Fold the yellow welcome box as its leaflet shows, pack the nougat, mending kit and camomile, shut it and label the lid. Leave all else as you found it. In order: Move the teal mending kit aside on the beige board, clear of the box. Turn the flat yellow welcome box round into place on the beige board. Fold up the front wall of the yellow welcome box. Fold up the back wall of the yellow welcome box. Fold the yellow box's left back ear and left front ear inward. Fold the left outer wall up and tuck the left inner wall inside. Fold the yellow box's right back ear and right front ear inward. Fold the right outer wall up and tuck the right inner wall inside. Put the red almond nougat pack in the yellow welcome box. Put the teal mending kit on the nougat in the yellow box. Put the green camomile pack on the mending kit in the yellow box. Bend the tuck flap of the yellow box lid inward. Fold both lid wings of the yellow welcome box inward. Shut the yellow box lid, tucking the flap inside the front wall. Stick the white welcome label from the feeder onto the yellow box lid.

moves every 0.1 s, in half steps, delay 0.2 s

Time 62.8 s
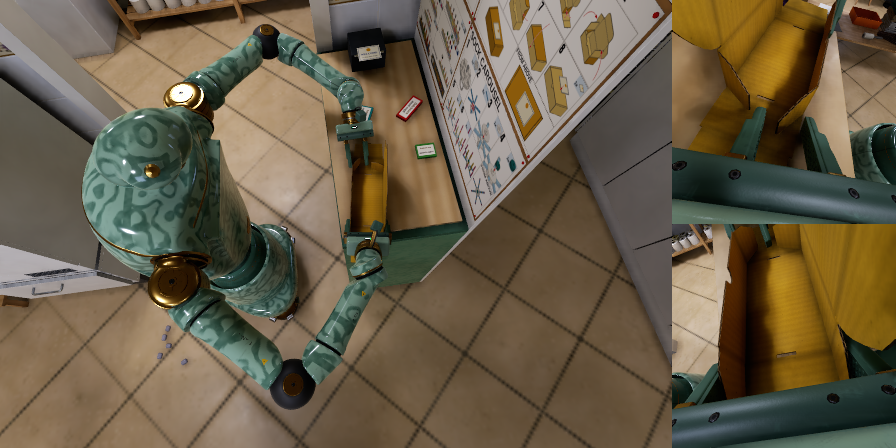C569 R508722332503559581600500496099e464678229 L503723380508556418400500490040e437674460

L524496507500510500515
L526498502500502500500
L526500502500500500490
L516500500
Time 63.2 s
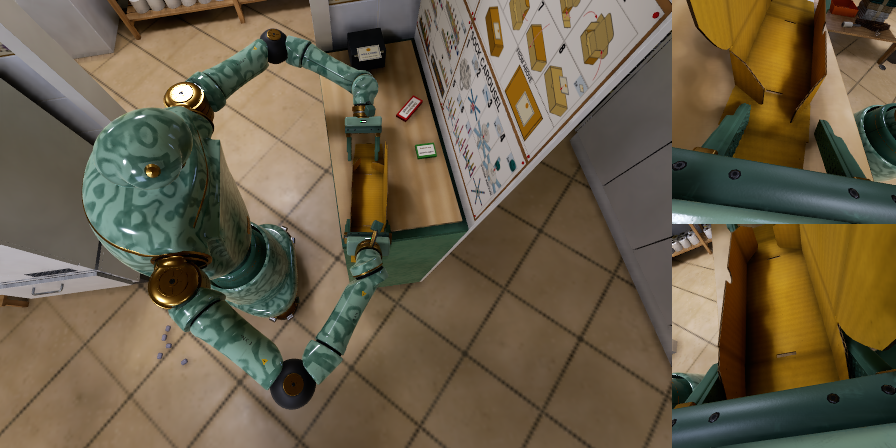C569 R508722332503559581600500495099e464678229 L507722384496556417400500504072e443674455

L506500499
hold
L499498498500500500483
L498496492
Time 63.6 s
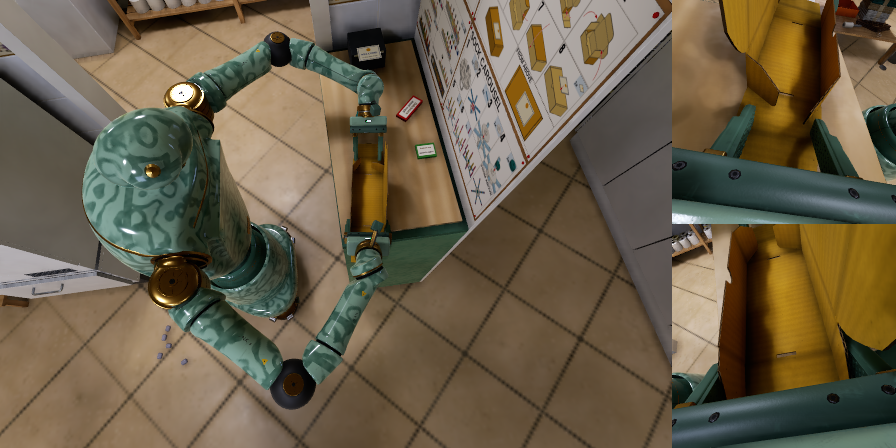C569 R508722332503559581600500496099e464678229 L510722384496556417400500504062e445674453

L498494488500500500488
L498494483
L499494482500500500493e504490495
L498494480
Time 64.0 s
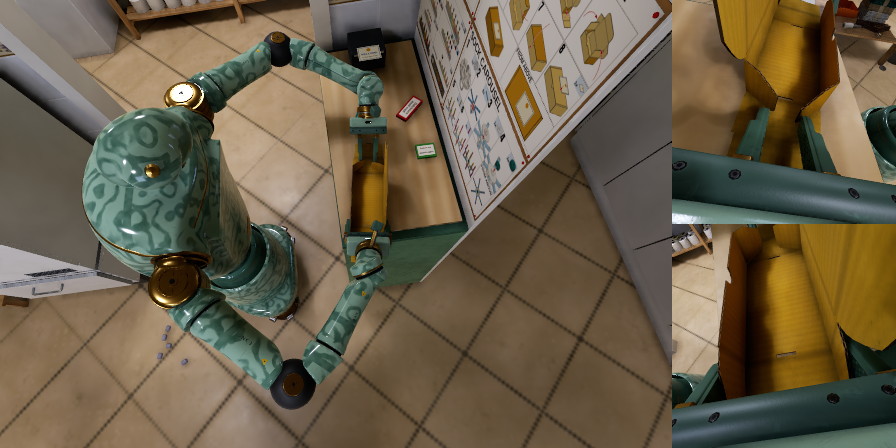C569 R508722332503559581600500495099e464678229 L510722382496556417400500504034e446674452

L498492480
L498496488
hold
L499500498
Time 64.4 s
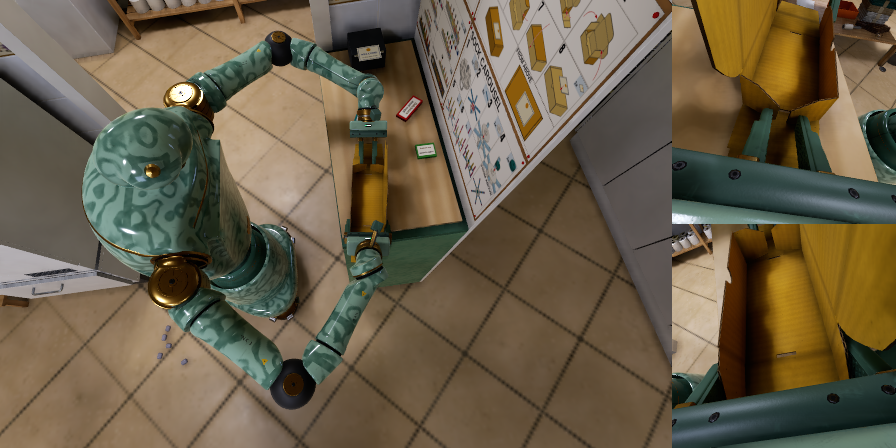C569 R508722332503559581600500495099e464678230 L510721378496556417400500504027e447673451

hold
hold
hold
L499500485500500500506
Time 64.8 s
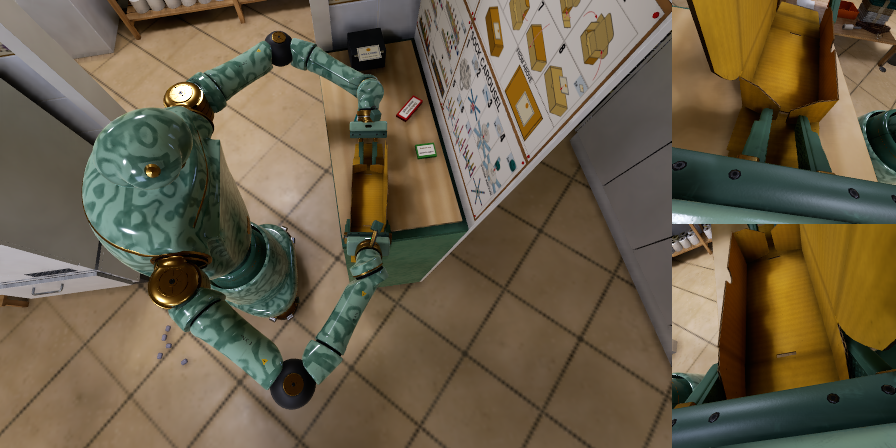C569 R508722332503559581600500495099e464678229 L510721378496556417400500504027e447673451

L498500471499500498511
L497502465497500499500
L497502465493500499509
L497504470493500499500
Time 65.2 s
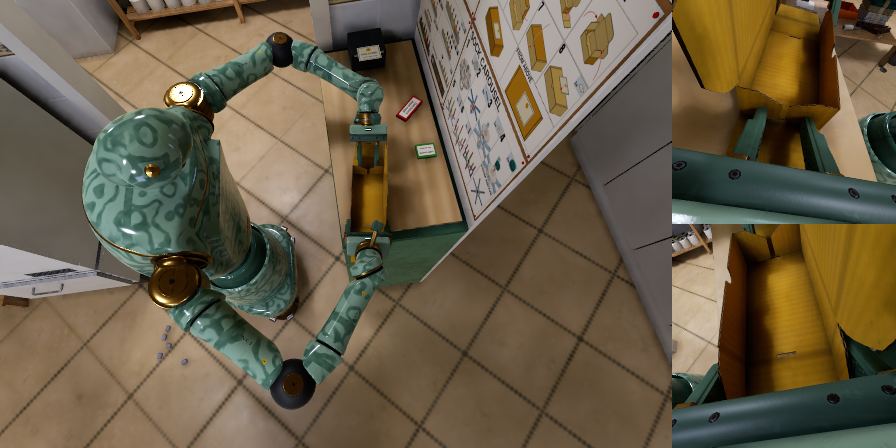C569 R508722332503559581600500496099e464678229 L509721374496556417400500504038e448673450

L497502474494500501518
L499502485
L499502494
hold
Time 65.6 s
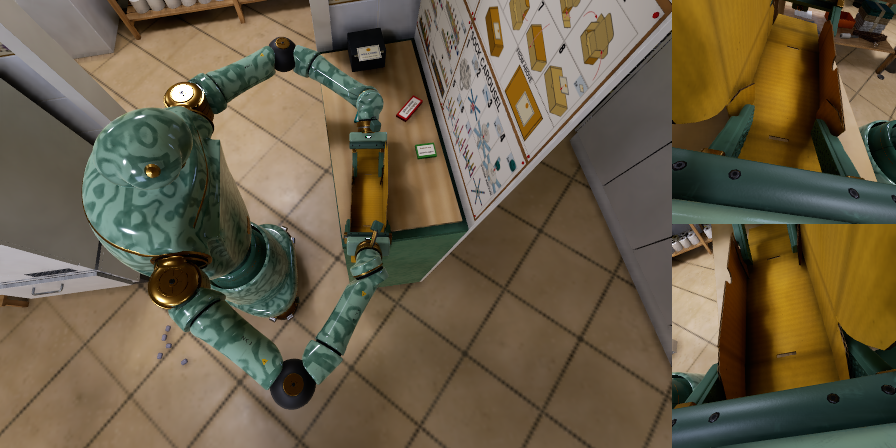C569 R508722332503559581600500496099e464678229 L509722369496552415400500505065e449676448

L500502496499498498490
L500500500
L500498504502500499490
L502498520
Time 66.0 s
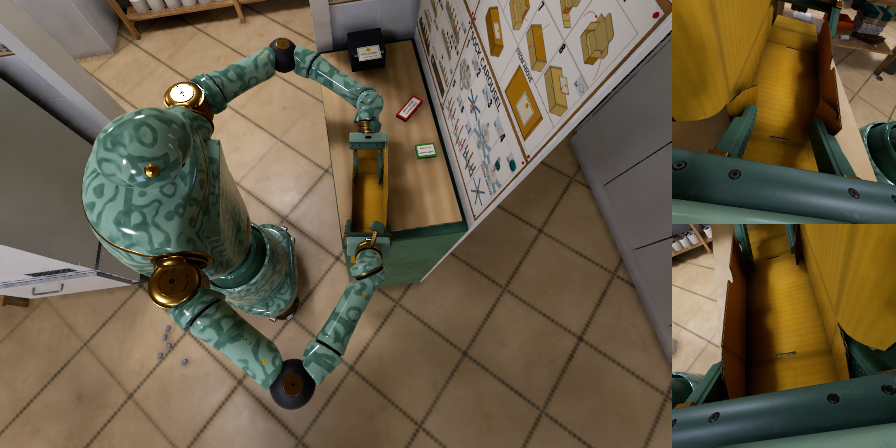C569 R508722332503559581600500496099e464678229 L509722369496551414400500505054e449676448

L502500533504500500490
L501500543506498499500
L501496543509500500500
L501498531506500499500
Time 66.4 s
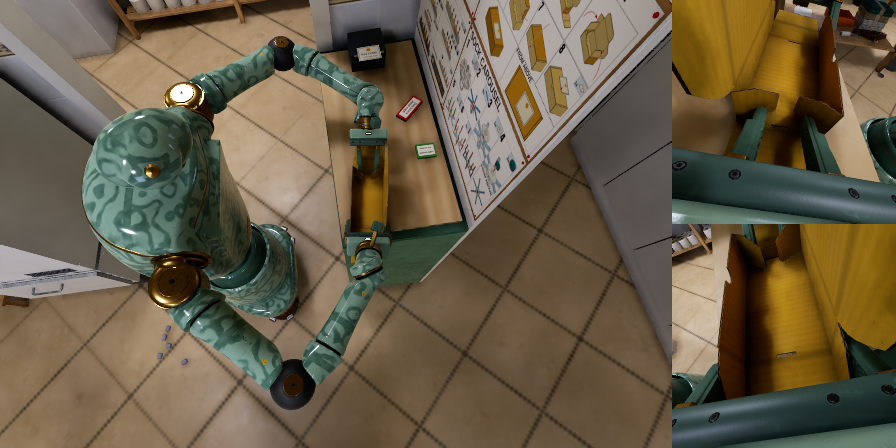C569 R508722332504559581600500495099e464678229 L509722373496553415400500505039e448676449

hold
hold
hold
hold
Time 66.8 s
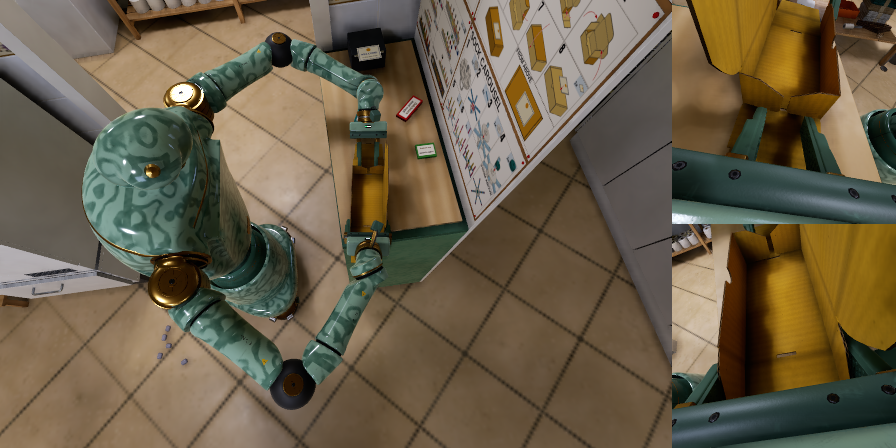C569 R508722332504559581600500495099e464678229 L510721378497556417400500504039e447674451

hold
hold
R498500501500500500494 L501494536503500501491
L504492571504500500479
L505494588
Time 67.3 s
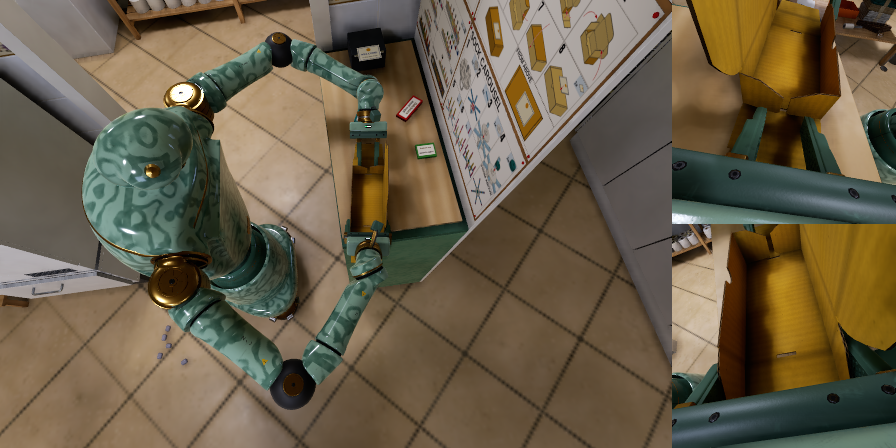C569 R508722332504559581600500495099e464678229 L510721378497556417400500504039e447674451

L503502585500500500489e489492513
L503506585
R500494500 L503508580
R500466500 L501508552
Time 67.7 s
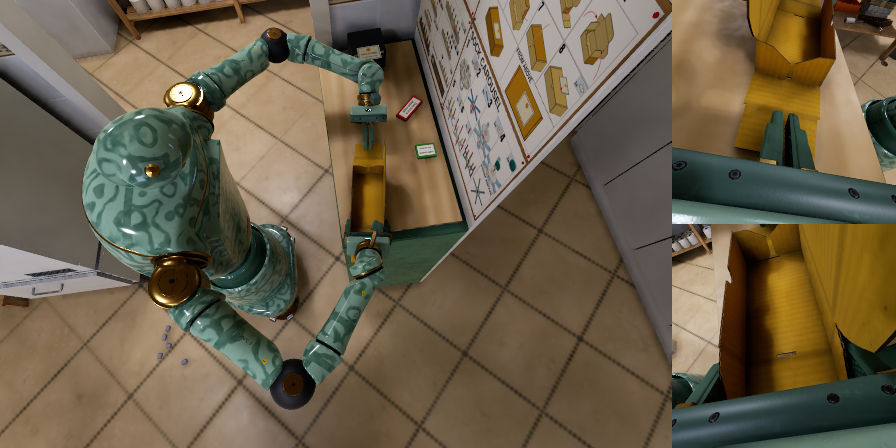C569 R508722332504559581600500495098e464678229 L511721395497557418400500504004e443672455

R500438500 L501506518
R499450498
R498480501 L498500492
L497500465
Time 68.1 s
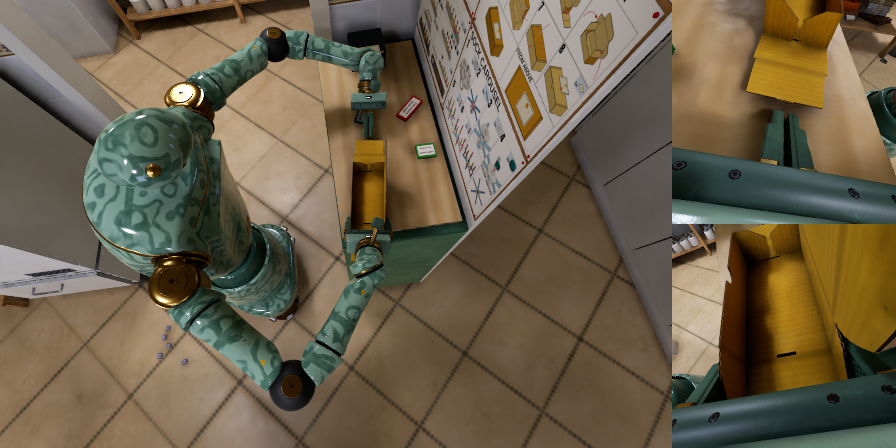C569 R508715332504559581600500495098e464675229 L511722406497557418400500504004e443673455

R498502501 L496496438502498504510
R499516498 L500472450504480516500
R499532498 L505448477508462532518
R496540502 L508442482508452544500
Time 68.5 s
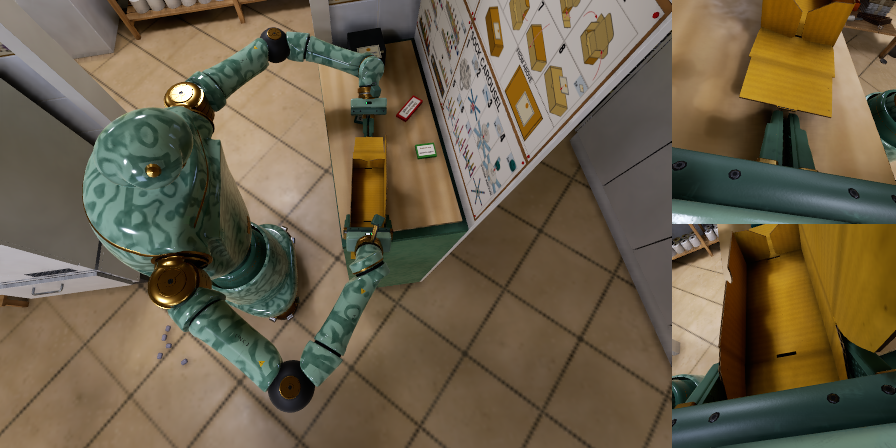C569 R508713332503559581600500495098e464674229 L511722399496558418400499504014e443673455

R498540501 L511452469507450546516
R499526498 L509464454505446547500e503458496
L504474445504444546507
L498488442501448540500
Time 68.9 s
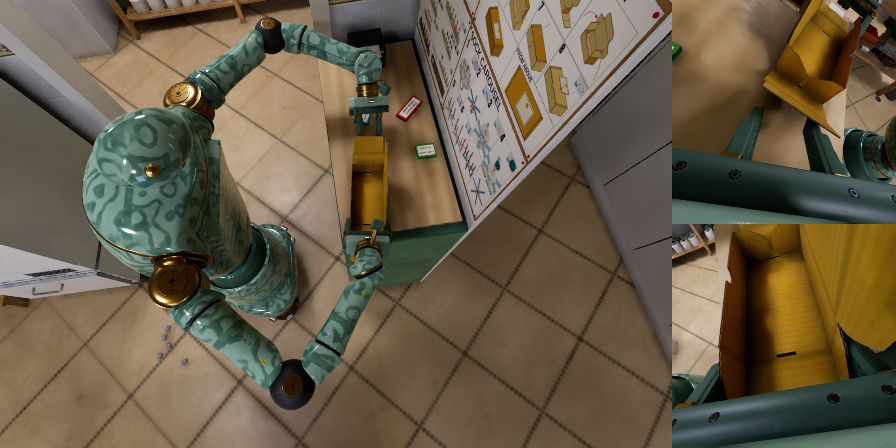C569 R508721332503558581600501495098e464678229 L513712394505563422408472472048e442665457

L496498443500454534500
L495504448507464521500
L496504454515474506500
L497504461521484493500
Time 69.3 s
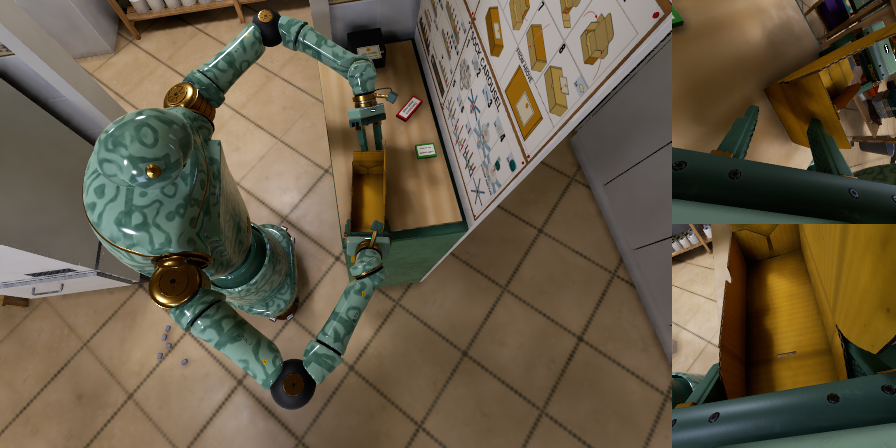C569 R508722332504559581600500495098e464679229 L513710380515567428440448439055e443657454

L498502467525490484495
L498502476535496476500
L496504484544500472500e510416447
L496512493554500473500e514426438
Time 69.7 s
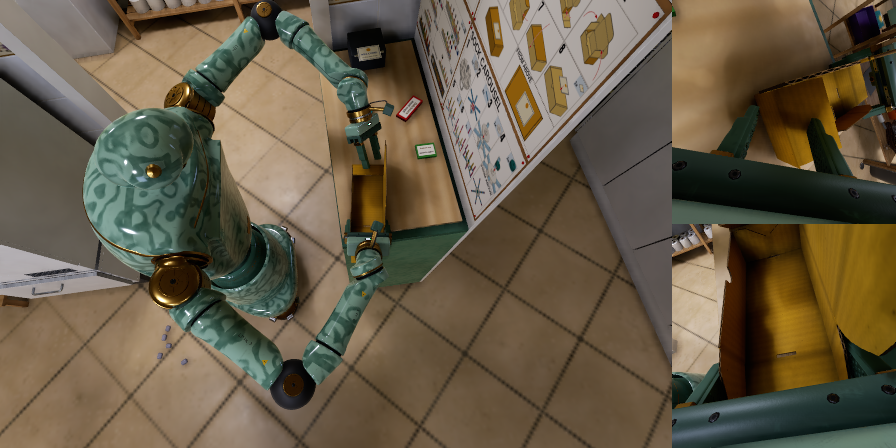C569 R508722332503559581600500496098e464678229 L513711373527577442444464425050e446644448

L496522500556500477500e519446435
L498526501557504483500e527474437
L500524500557510487496e534492436
L502522504555514488500e531490431
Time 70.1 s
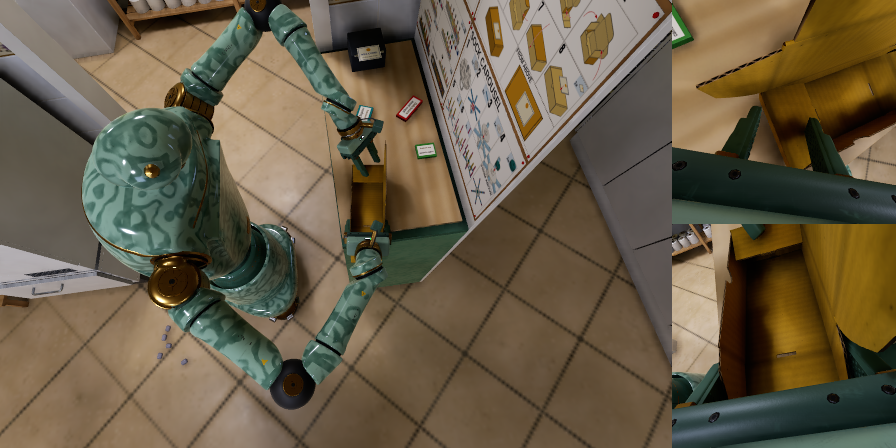C569 R508722332504559581600500495098e464678229 L512713371541586469440499420050e448634438

L499520507550514491500e522484436
L500514513535510497500e515496460
L502502520519506501500e505504493
L502494521
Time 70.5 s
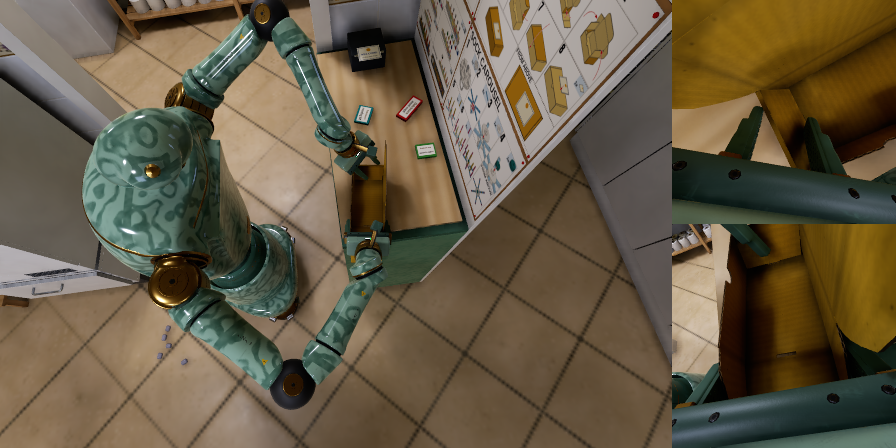C569 R508722332504559581600500495098e464678229 L512717372547588499436534432046e454631425

L500486516504502500500
L496476500509508495500
L494470489517516493497
L497480486527526495500
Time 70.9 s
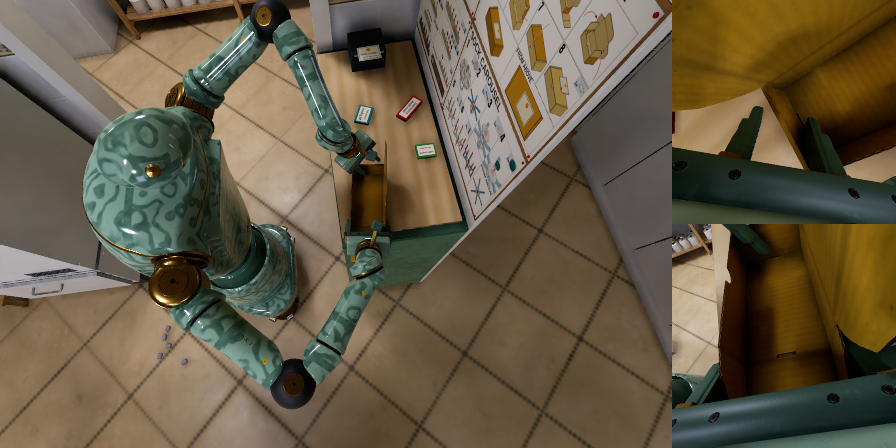C569 R508722333504558581600500495098e464679230 L513716375548588506433540438046e453629424

L499496489535534497500
R499502498498500501500 L499502498538538502500e505492468
L497500504537538505500
L492506507531532506500e503498485
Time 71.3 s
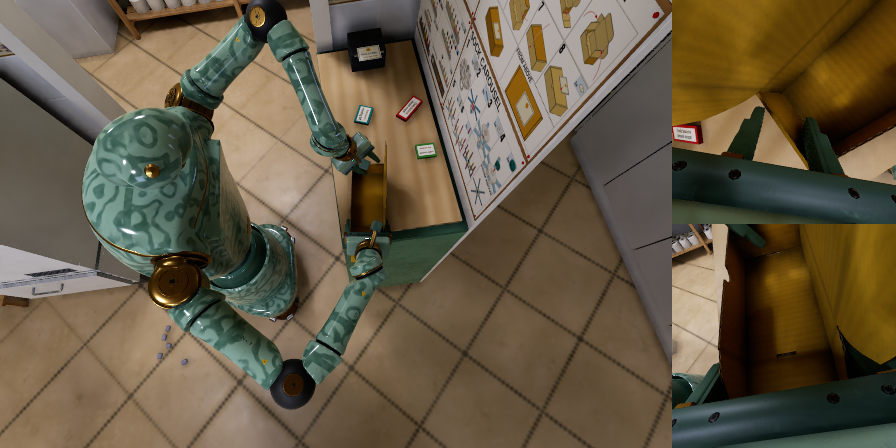C569 R508722332505558581600500494098e464678229 L513712373552584513425553460044e453625417

L493506508
hold
hold
R502502495499498498509
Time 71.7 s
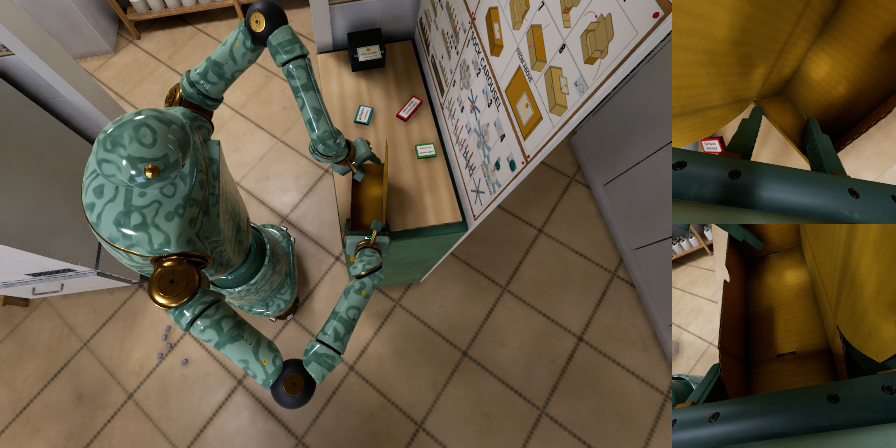C569 R507722332503558581600501495098e464678230 L512713373553583517420556478046e454625415

hold
hold
hold
hold
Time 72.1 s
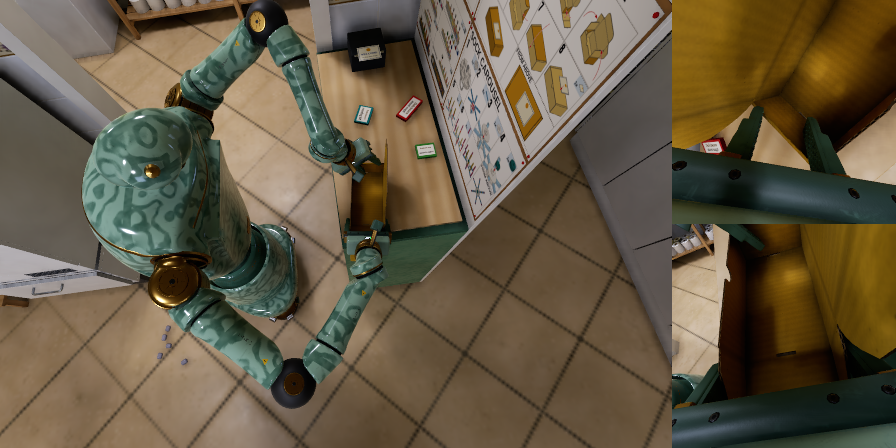C569 R507722333503558581600501496099e465679230 L512713373553583517420556479046e454625415

hold
L498512508
L498522508e509516504
L498528505e515526506
L498532505e516530505
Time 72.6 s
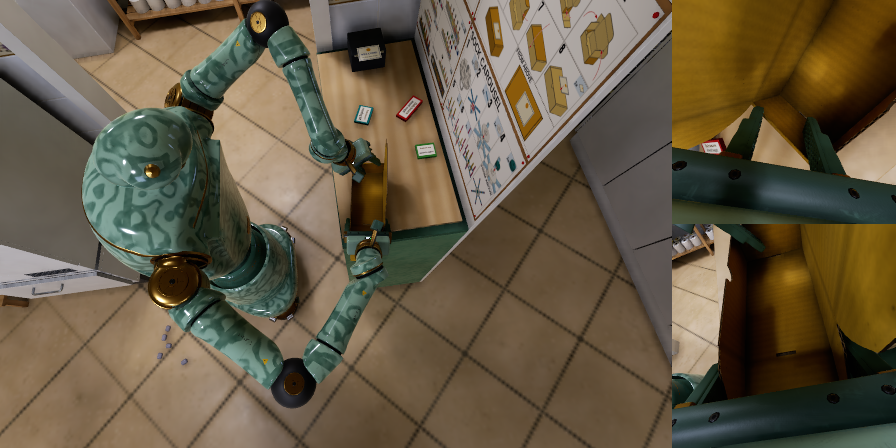C569 R507722333503558581600501496099e465679230 L512714373554583517420556480045e454627415

L500532504500496504500
L500532504496494505500
hold
L498528505498498508500
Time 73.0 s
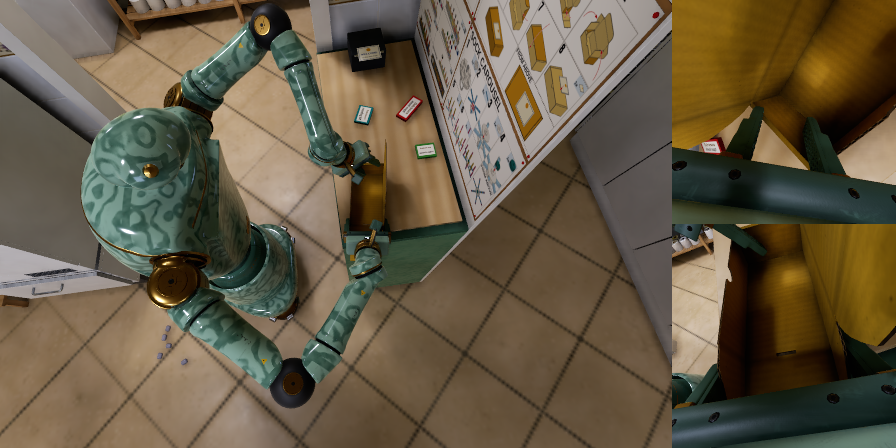C569 R507722333503558581600500496099e465679230 L512715373555581518422558478045e456629416

hold
L498528505499498510500
L498526505496496509500
L498518501484488509500
L498510496470478507503
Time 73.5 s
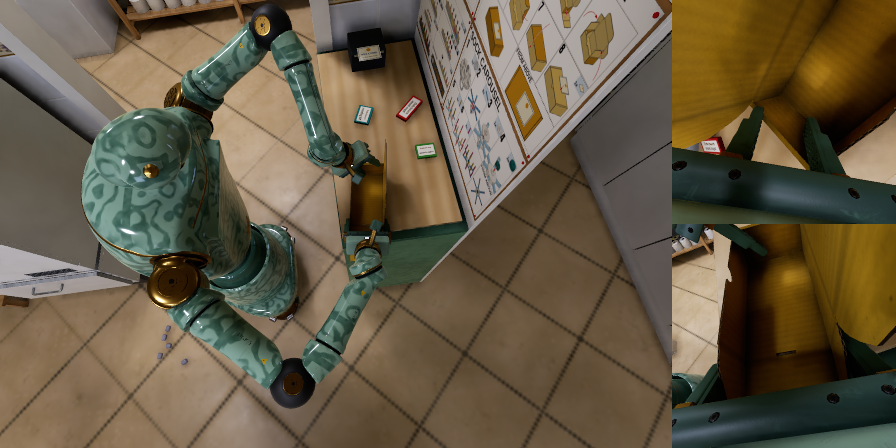C569 R507722333503558581600500496099e465679230 L512715373556581518422559478045e456629416

L497504495463474507500
L497494495460474506500
L496478497459480509500
L496462502463492511500
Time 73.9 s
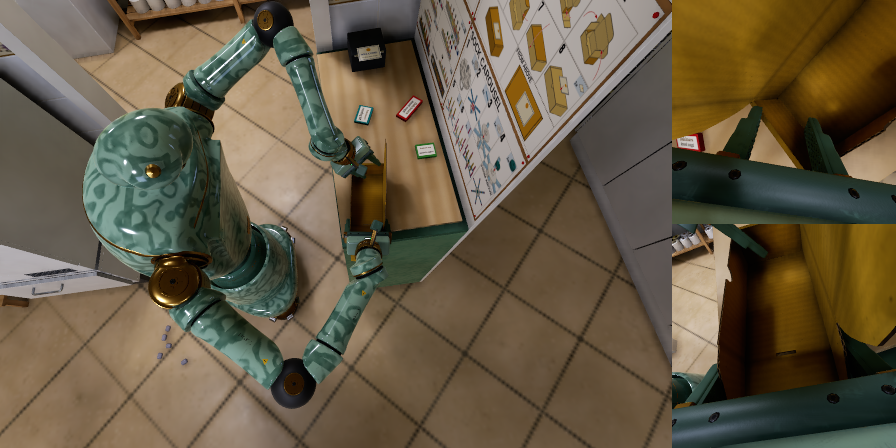C569 R508722332503558581600500496099e465679230 L512715372553584509426551456048e455632421

L495458507473520510500
L494462510485548506511
L487478523488564502500
L478494535487566500511
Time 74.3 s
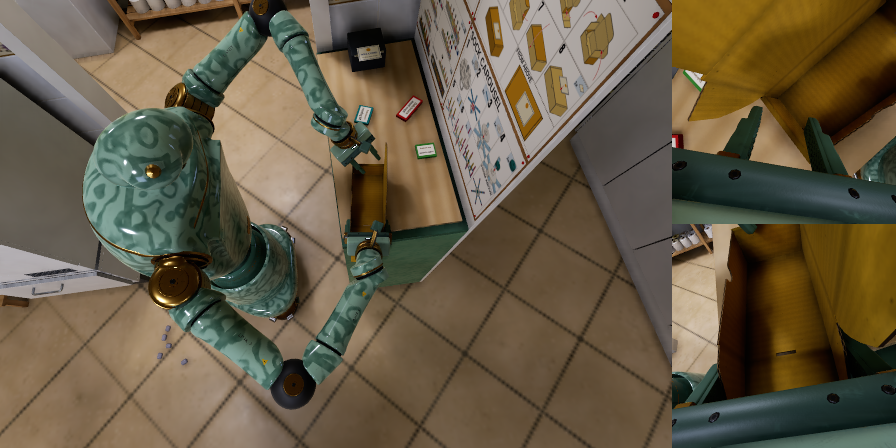C569 R508722332503559581600500496099e464679229 L511708372547587487421535450048e450635435

L473502542487566500500
L476506540486564503520
L493520538473550513500
L508536536459532525522
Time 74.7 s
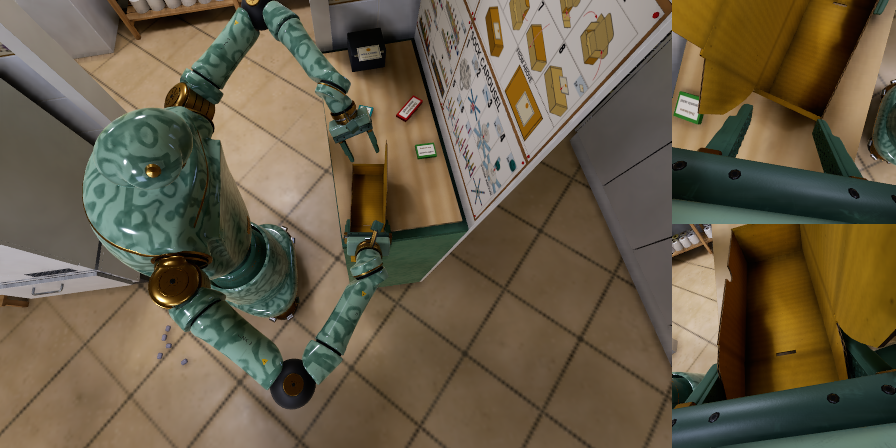C569 R508722332503559581600500496099e464679229 L507706380534585460406532489083e441643452

L519546535449520532500
L523544531449514532500
L516528516466508521500
L505512504
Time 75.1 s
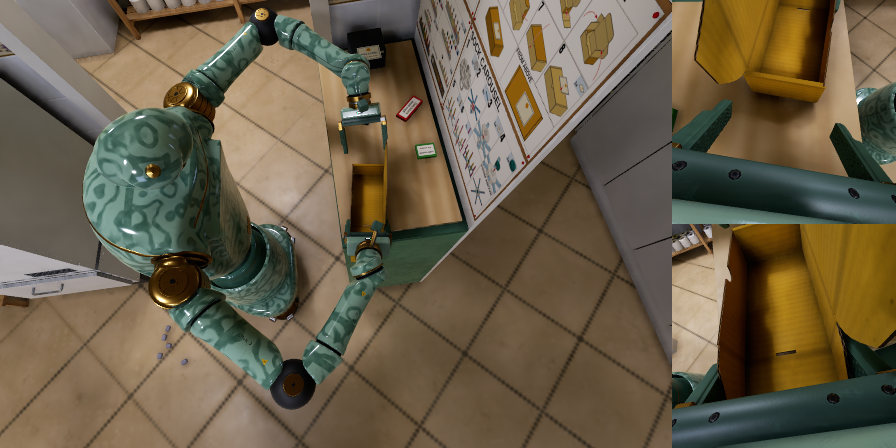C569 R508722332503559581600500496099e464679229 L509713387508572431401514503110e440660458

hold
hold
L498512467493500508500
L497522436486500517500
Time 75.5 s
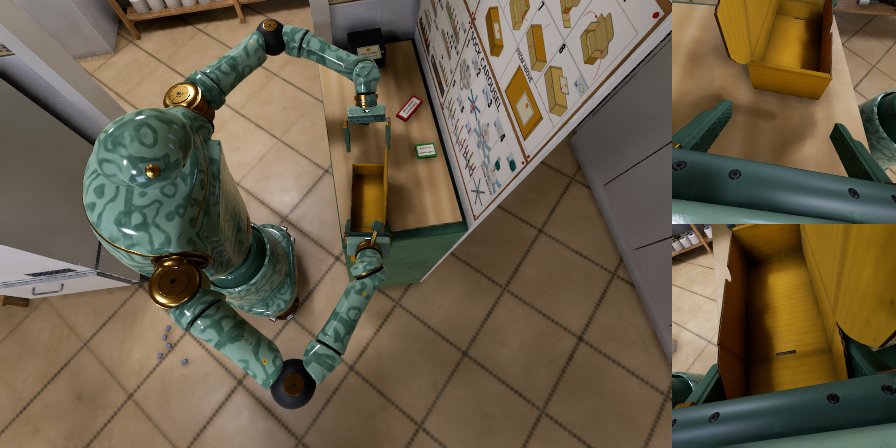C569 R508722332503559581600500496099e464679230 L510716389502564423400508505110e443667456

L497522431490500515500
L498512446
L496508454e516500482
L496508459
